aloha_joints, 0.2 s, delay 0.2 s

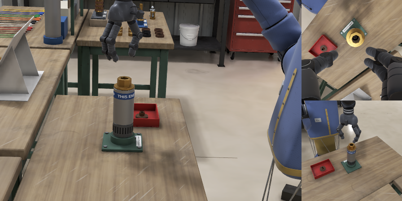R joints 141 6 -118 88 -71 51 118, 723 93 322, 0 1 -100, 63 78 0, 65, tips 0 -45 176, 15 43 178, -15 43 178. Torso joints 451. Camera 491 1727 750, 7 -94 -34, -99 -9 5
[2.464, 0.106, -2.058, 1.544, -1.236, 0.894, 2.053, 0.43, 0.000, -0.045, 0.176, 0.015, 0.043, 0.178, -0.015, 0.043, 0.178, 0.451]

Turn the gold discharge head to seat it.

[2.499, 0.123, -2.131, 1.481, -1.284, 0.947, 1.913, 0.43, 0.000, -0.045, 0.176, 0.015, 0.043, 0.178, -0.015, 0.043, 0.178, 0.451]
